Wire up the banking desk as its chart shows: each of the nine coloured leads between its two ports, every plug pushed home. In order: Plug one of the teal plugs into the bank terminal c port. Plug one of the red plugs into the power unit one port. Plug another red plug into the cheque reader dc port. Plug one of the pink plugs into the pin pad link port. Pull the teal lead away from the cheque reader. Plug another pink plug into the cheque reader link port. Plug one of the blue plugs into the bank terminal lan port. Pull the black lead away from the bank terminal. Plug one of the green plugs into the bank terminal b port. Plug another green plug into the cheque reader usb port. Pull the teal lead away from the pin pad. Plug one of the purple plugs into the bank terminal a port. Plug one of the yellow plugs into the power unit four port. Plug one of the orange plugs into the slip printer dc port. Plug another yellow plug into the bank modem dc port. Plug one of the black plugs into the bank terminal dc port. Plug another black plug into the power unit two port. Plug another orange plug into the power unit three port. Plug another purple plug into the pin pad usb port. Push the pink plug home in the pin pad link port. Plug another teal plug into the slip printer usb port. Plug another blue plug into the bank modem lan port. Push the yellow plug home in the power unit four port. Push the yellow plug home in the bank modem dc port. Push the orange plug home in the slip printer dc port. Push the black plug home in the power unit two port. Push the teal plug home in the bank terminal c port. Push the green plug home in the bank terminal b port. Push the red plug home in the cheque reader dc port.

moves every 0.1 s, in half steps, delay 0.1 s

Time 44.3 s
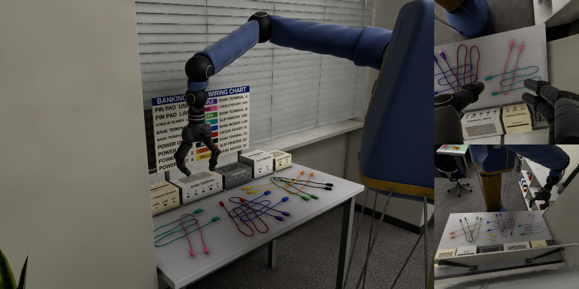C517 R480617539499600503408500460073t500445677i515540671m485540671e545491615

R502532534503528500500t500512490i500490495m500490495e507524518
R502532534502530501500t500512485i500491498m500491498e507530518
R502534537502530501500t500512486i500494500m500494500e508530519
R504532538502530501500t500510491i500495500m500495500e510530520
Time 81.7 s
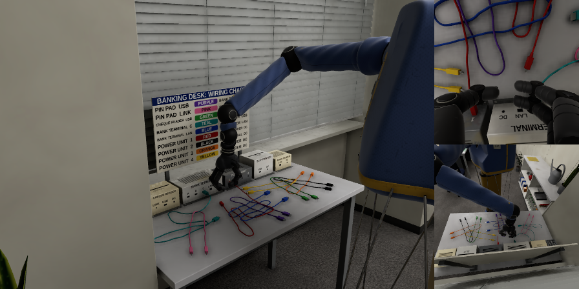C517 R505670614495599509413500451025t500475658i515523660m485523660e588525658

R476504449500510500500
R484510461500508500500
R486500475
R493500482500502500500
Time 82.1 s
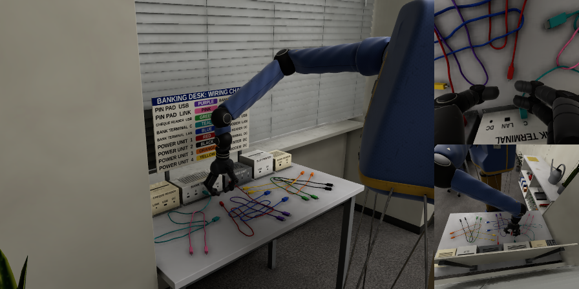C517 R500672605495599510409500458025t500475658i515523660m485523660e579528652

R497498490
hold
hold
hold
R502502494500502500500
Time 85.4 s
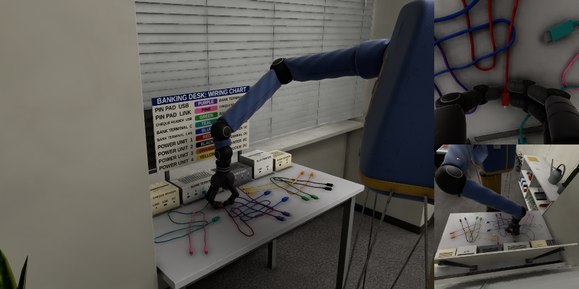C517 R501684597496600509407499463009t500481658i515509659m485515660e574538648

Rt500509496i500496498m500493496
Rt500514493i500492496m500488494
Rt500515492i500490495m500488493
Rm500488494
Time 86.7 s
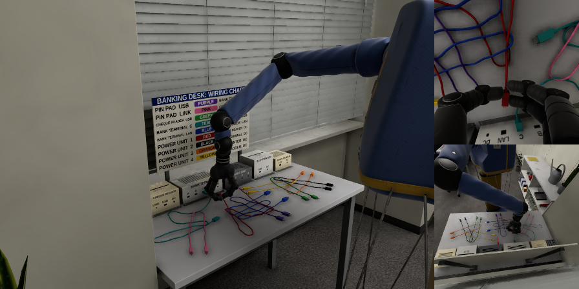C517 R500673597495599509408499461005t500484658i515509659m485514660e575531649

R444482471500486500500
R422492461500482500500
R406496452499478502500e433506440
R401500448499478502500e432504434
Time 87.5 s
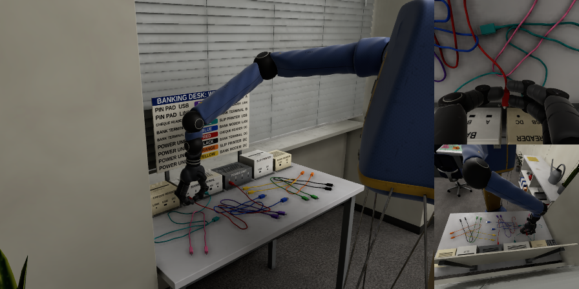C517 R467671581492600506421498438004t500484658i515509660m485513660e554530629

R454520501499492502500
R464522515500496503500t500512493i500491495m500489494
R473520522
R482516517t500511494m500489495
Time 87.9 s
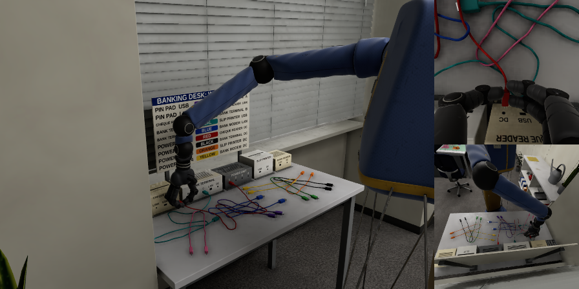C517 R457675582492600505425497434004t500484658i515509659m485513660e548533622

R490510510i500492496m500490495
hold
R501498498
hold
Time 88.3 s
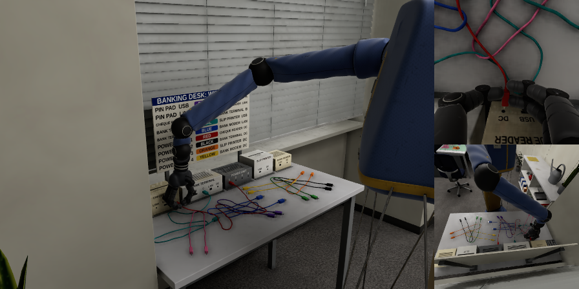C517 R455677584491599505425497434004t500484658i515509660m485513660e548535621

hold
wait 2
R498498503
R497498508
R497498508498502499500
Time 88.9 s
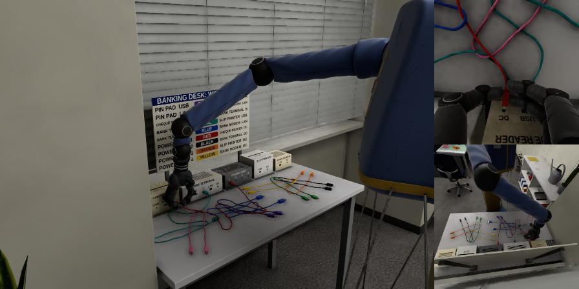C517 R455677585491599505425497434004t500484658i515509660m485513660e548535621

R496498505
R494496505
R494496505
R496496505
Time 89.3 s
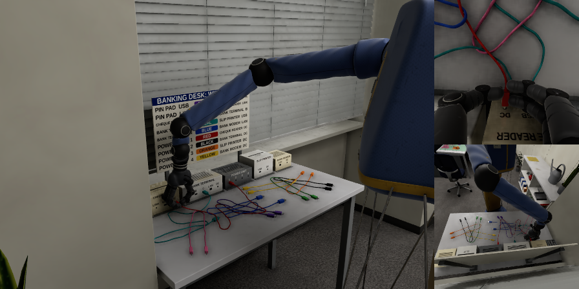C517 R454678587492600504424496435004t500484658i515509660m485513660e548536621

R496496505
Rt500512493i500490495m500489494
R499496502t500514492i500489494m500487493
Rt500515491i500488493m500486492
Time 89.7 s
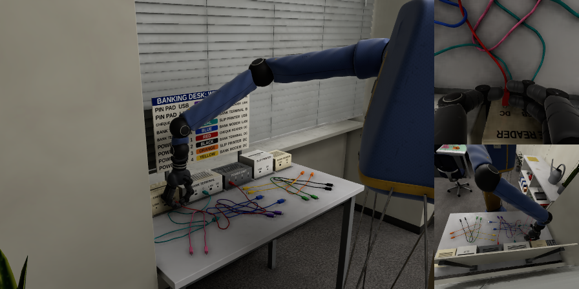C517 R453678587492600504424497435005t500484658i515509660m485514661e547536621

hold
Ri500488494
R498494503496500502500
R495494506493500502500e507500508
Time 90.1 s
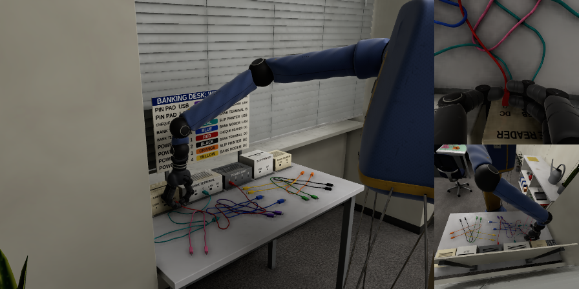C517 R453678587492600504424496435004t500484658i515509659m485513661e547536621

R494492508493500502500
R494492508496500502500
R495496506501500498500
R495496504509500494500
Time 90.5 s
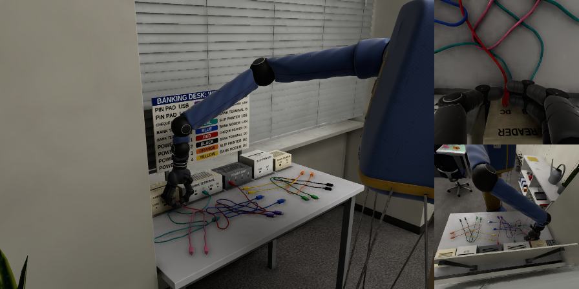C517 R453677588491600500425493435004t500484659i515508659m485513661e549536623

R495496504512502491500
R496496502510502493500
R496496505506500499500
R496494505499500504500
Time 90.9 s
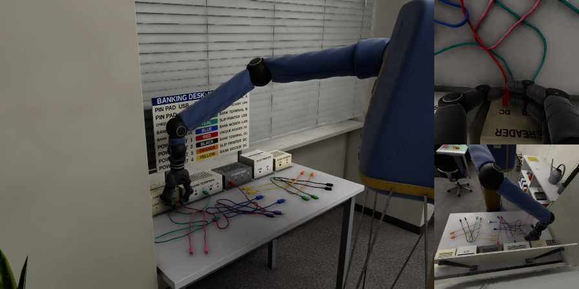C517 R452678588496600506424501435004t500484659i515509660m485513661e545536617

R498494506496500505500
R498496506496500505500
hold
hold
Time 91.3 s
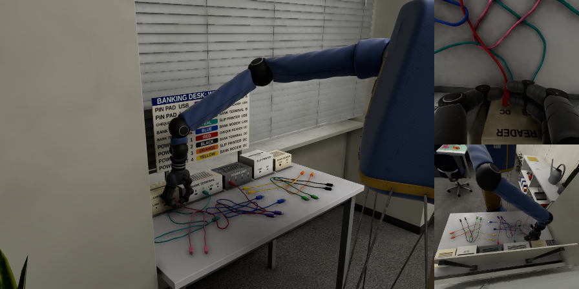C517 R453678588492600504424497435004t500484659i515508660m485513661e546536619

hold
R494496508502502501500
R492496511
R490496513503502500500
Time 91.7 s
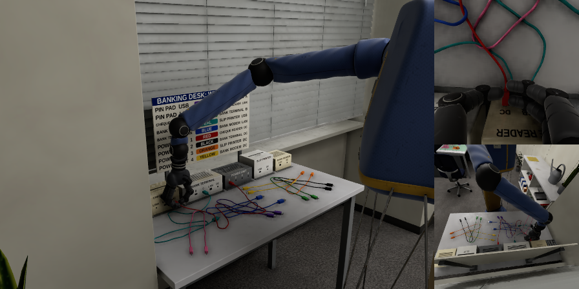C517 R452678588492600505424497435004t500484659i515508660m485513661e547536620

R492496511503502500500
hold
hold
hold
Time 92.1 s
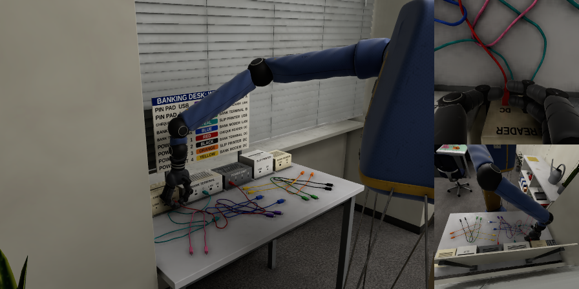C517 R452678589492600506424498435004t500484659i515508659m485513661e546536619

R495496506t500514492i500490494m500488493
R498496503t500506496i500499498m500496496
R499496502t500497499i500509500m500504498
R500496500t500494501i500512501m500507499
R501496498t500493501i500512501m500507500
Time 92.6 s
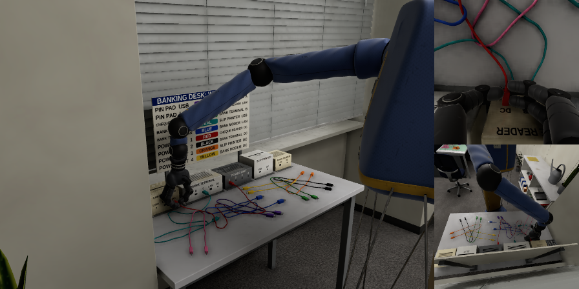C517 R452678589492600506424498436009t500483658i515512659m485516660e546536619

R504494495i500507501
R504486495t500498500i500502500m500502500
R506476492
R515466476501494498500t500501500
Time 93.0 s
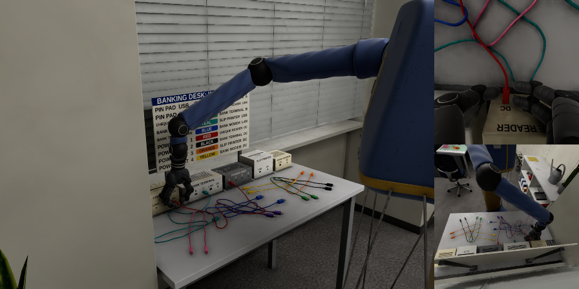C517 R452676589492600506423498436021t500477659i515521660m485521660e546535619

R524460461501484498500t500498500i500502500m500502500e498472503
R530458443501464498500t500498500e497456500
R534460431501444498500
R532466424503432500500
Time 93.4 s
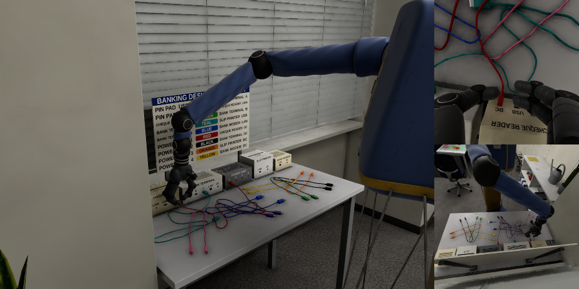C517 R457668580492600505437499422024t500476659i515522660m485522660e547528621

R535480424504430498500
R532482424501430498500
R534486425501430498500
R535488426503432500500e482464474
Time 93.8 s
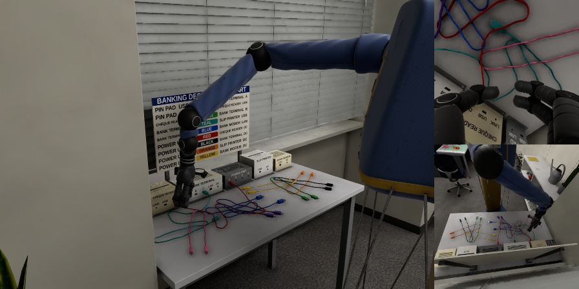C517 R464664564490599502485501401025t500475659i515523660m485523660e545520619

R535490424503432500500e476462465
R535494424501430498500e485492476
R532496424501430498500e491510488
R535502426502432501500e487508480
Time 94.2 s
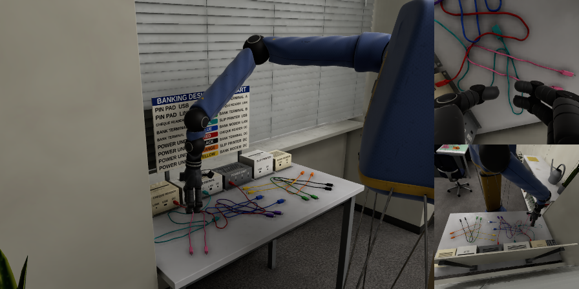C517 R471663548490599499536503407025t500475659i515523660m485523660e541513614

R531498426502432501500e482490471
R535510424502432501500e481498468
R532506424502430501500e487520480
R532510427502430501500e488524479
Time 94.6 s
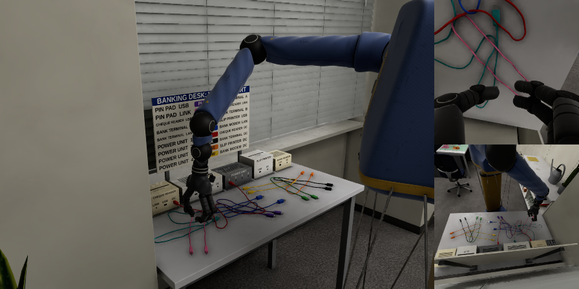C517 R478664532490599495577505436025t500475659i515523660m485523660e538512608

R531512428500432503500e481508466
R533522430500436503500e476506455
R526518435499442502500e482516467
R525524446500452500500
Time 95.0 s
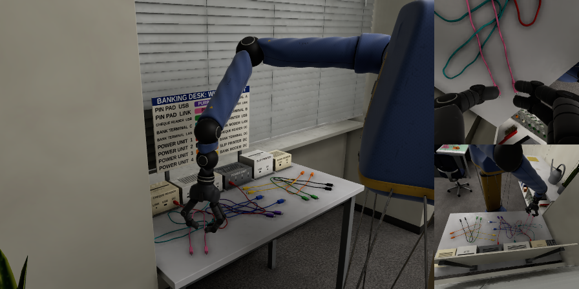C517 R485668517492599491598507481025t500475659i515523660m485523660e534514601

R517516460499464502500
R513512472499476502500e498530496
R508506483500486500500e499528504
R506502492500494500500
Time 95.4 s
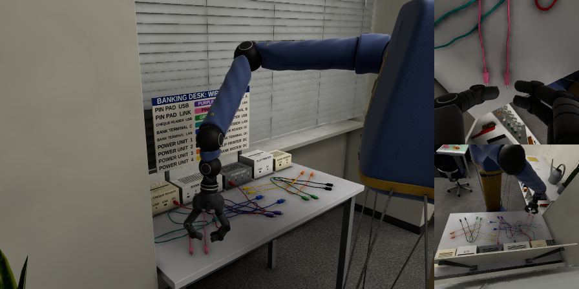C517 R488671510494599489600507506025t500475659i515523660m485523660e532518597

R501498496500498500500
R500496497
hold
hold
hold
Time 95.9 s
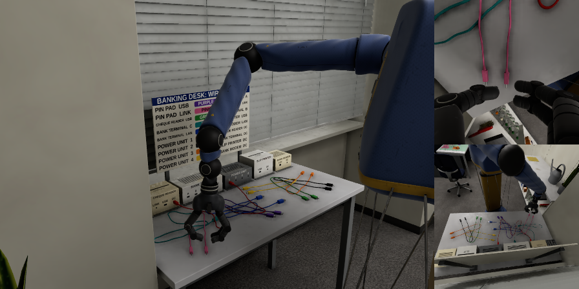C517 R488672509494599489599507507025t500475659i515523660m485523660e532520597

R499506502502498501500
R497516508503496500500
R495530516504494498500
R492540521504492498500e503542502
R494540515503494500500e509560512
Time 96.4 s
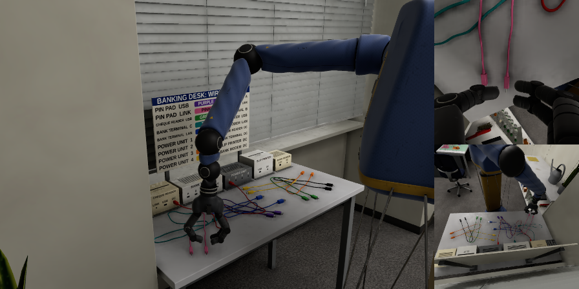C517 R488676511495599490599506510025t500475659i515523660m485523660e531522596

R500536507503496500500e505548504
R502526501e503534500
R500514497e499518494
Rt500505500i500496500m500496500
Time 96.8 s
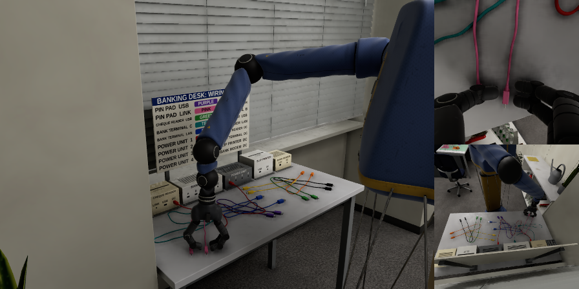C517 R487683514496600492599505514025t500476658i515523660m485523660e532531597

Rt500506500i500495500m500495500
Ri500495500
R501508498t500504501i500495500m500495500
Ri500495500m500495500
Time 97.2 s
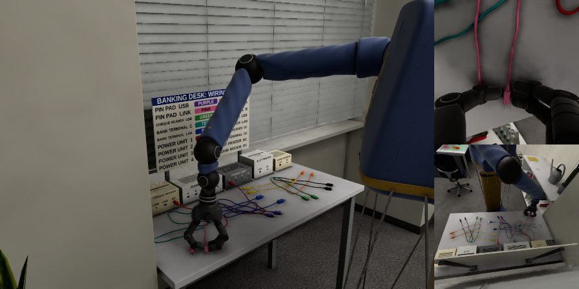C517 R487683514494599492599507514016t500481658i515519660m485519660e533531597

Rt500502501i500495500m500495500
Rt500503501i500495500m500495500
Rt500503501i500495500m500495500
Rt500498501i500495500m500501500
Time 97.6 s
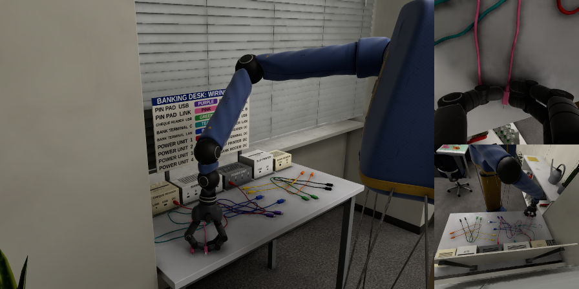C517 R487684514494599492599507514007t500484658i515513660m485514660e533531597

Rt500501499i500498499m500498499
Rt500507496i500494496m500493496
Rt500513493i500490494m500488494
Rt500514493i500489494m500487494
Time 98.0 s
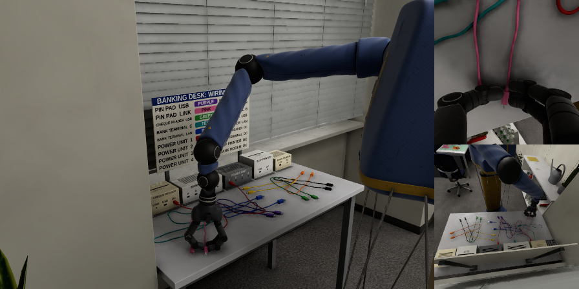C517 R487684514495600492599506514005t500484657i515511660m485513660e532531597

hold
hold
hold
Ri500489494
hold
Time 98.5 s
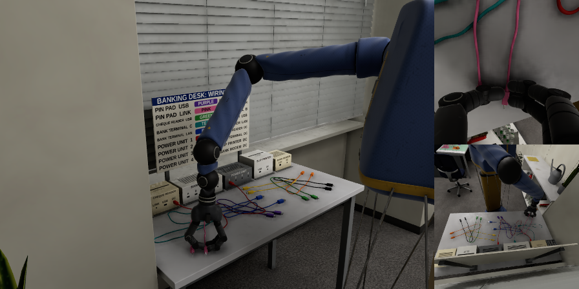C517 R487684514495600492599506514004t500485657i515511659m485513660e532531597

hold
hold
hold
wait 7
R501494498
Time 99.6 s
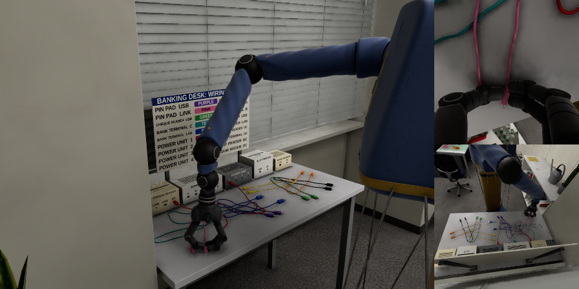C517 R487684514495600492599506514004t500485657i515510659m485513660e532531597

R501480498
R500458497
R498440499500502500500t500514492i500489494m500487493
R493432502500512500500
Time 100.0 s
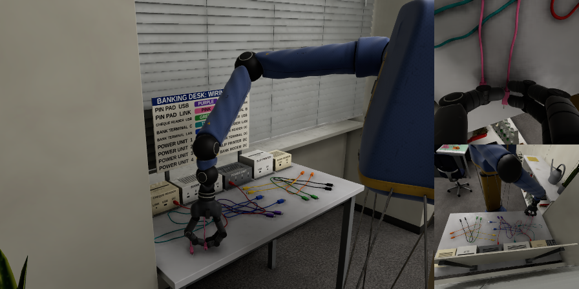C517 R486678514495600492599506514003t500486658i515510659m485513660e533528598

R483434510501524498500
R468444519500540497500e506480515
R458460526500556497500e506494512
R450472533501566498500e508510513
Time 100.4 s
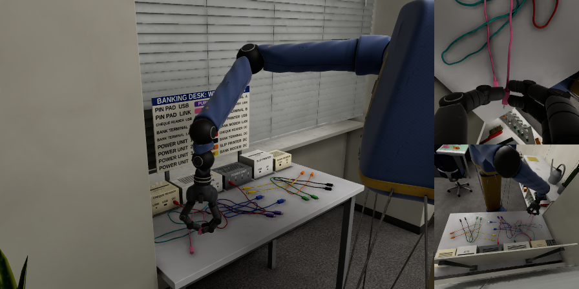C517 R482666517495600493599505491003t500486658i515510659m485513661e534521602

R446478535501570498500e506518509
R448488533500570500500e504522505
R444486535500570500500
R446492535501570498500
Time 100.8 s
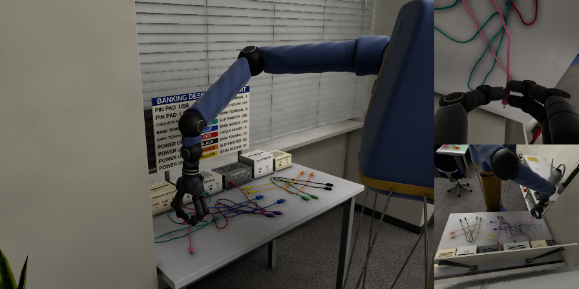C517 R470662525493600496582504442003t500486658i515510659m485513661e535523604

R446492535500570500500
R445496534500572500500
R446500535500570500500
R446502535500570500500e490530477
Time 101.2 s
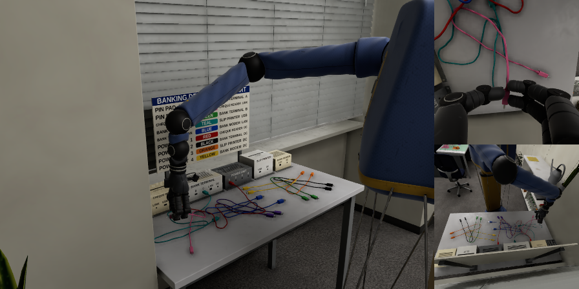C517 R458661534493600499541502409003t500486658i515510659m485513661e536529603

R446506535500572500500e492530477
R445508534500572500500e490534470
R445510536502570501500
R446514535500570503500
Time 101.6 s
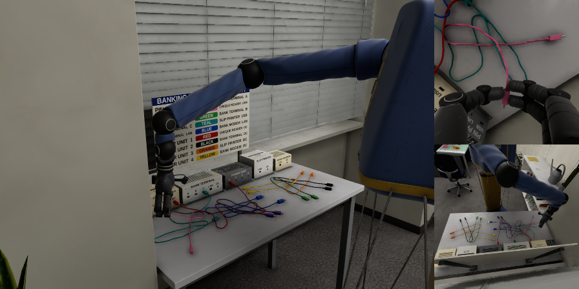C517 R446663542494600502489501401003t500486658i515510659m485513661e534535599

R446518535500570503500
R450526533499566502500
R453530530500558503500
R460532530502542501500
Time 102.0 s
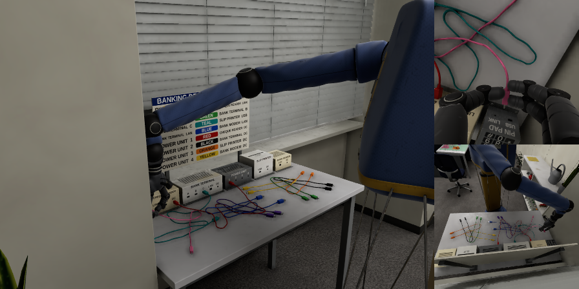C517 R435668550496600503442500419003t500486658i515510659m485513661e532544591

R464528528502526501500
R471526528502512501500
R476522525
R484516518
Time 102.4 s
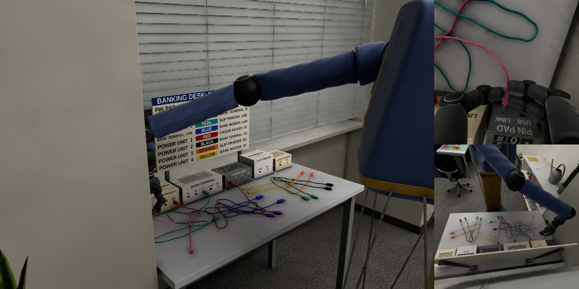C517 R427674557497600505428501430003t500486658i515510659m485513661e529550580

R492510511
hold
R500498497500500503500
hold
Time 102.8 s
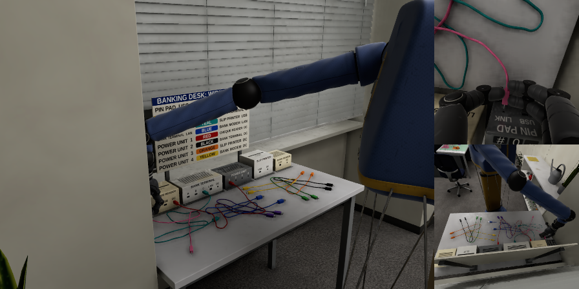C517 R425677559496600505429501430003t500486658i515510659m485513661e528552576

hold
hold
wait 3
R504498498
hold
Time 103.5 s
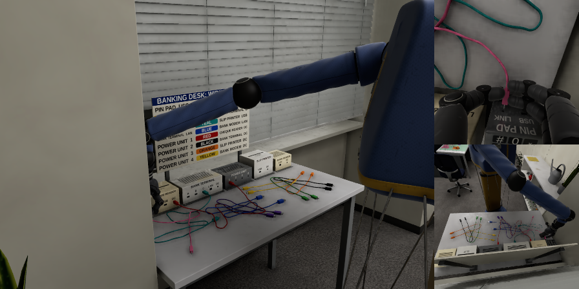C517 R425677559496600505429500430003t500486658i515510659m485513661e528552577

R504498498
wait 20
R499496502
R496496505498502499500
R496496505
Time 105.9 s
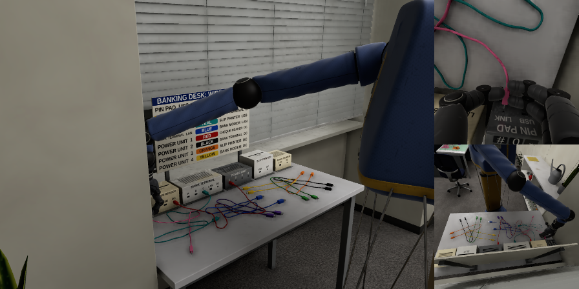C517 R425677559496600505429500430003t500486658i515510659m485513661e528552577

R496498505
R496498505
R498496506
R498496506
